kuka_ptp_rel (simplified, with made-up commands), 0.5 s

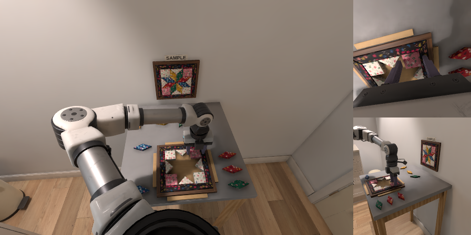R joints -42 92 103 121 95 78 102, 633 -119 32, 0 0 -100, 0 -100 0, 54. Torso joints 670. Base. Head -4 46. Camera 250 -6 643, 70 -5 -72, -8 -100 0

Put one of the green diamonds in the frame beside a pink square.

PTP_REL {A1 0.64, A2 1.00, A3 -1.86, A4 -5.49, A5 -2.97, A6 0.91, A7 6.77}
GRIP(51.3)
